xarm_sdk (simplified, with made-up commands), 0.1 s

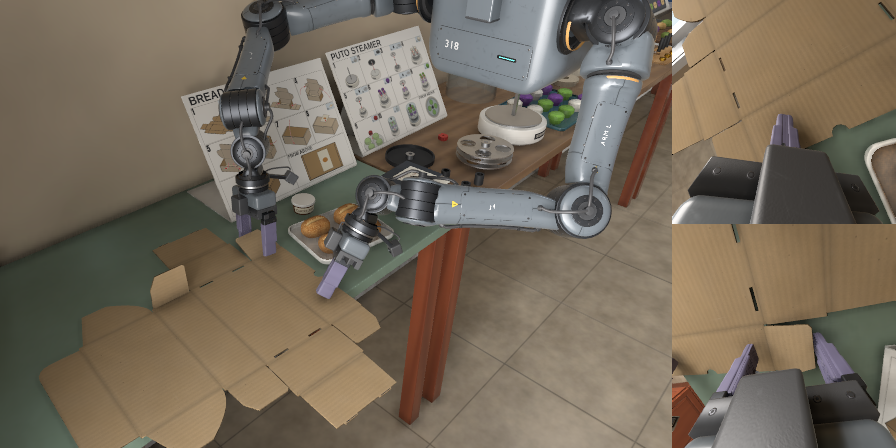R 558 -194 821, 11 14 -98, -5 -99 -15, 80. L 561 20 820, 57 -8 -81, -58 -74 -34, 0. Camera 1133 603 1520, -59 -58 -56, -70 71 1
right.set_servo_cartesian([558.0, -194.3, 820.9, -171.6, -5.9, -3.9])
right.set_gripper_position(726)
left.set_servo_cartesian([561.0, 19.8, 820.1, -157.5, -28.2, -49.5])
left.set_gripper_position(0)

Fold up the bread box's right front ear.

right.set_servo_cartesian([557.5, -185.5, 834.9, -171.4, -5.9, -4.0])
left.set_servo_cartesian([559.9, 19.7, 815.2, -157.7, -28.0, -49.3])
left.set_gripper_position(4)
